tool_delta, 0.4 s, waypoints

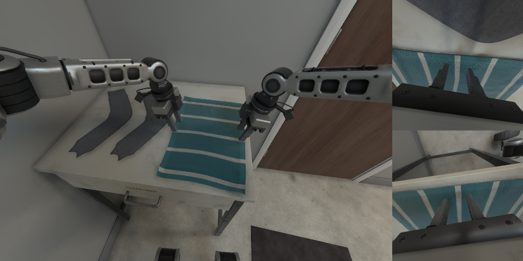R 161 418 358, -22 98 3, -6 2 -100, 40. L -73 418 401, 21 98 -5, 30 -2 96, 39. Base. Head 3 49. Camera 587, 0 75 66, 100 0 0

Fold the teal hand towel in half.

R509486527501497514500 L507514527499498487500 B500500500
